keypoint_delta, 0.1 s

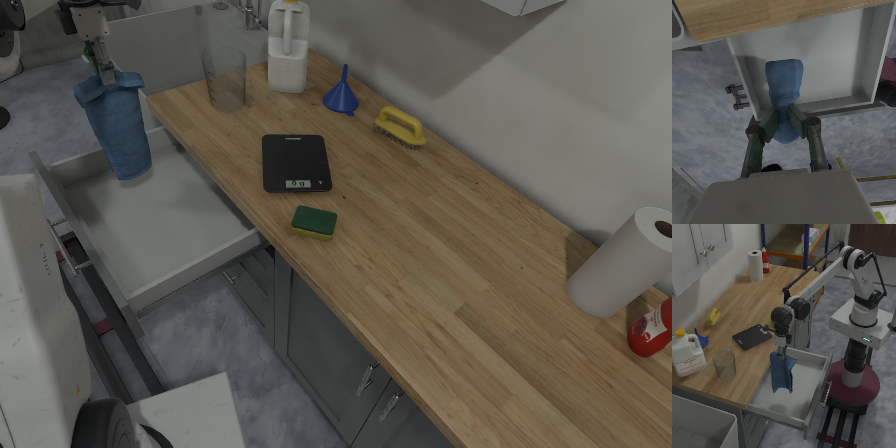R -439 518 812, 0 100 -1, 65 -1 -76, 9. Base. Camera 1633, 9 76 65, 99 -11 0

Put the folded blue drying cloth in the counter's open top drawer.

R459530547503500498497500505 B500500500
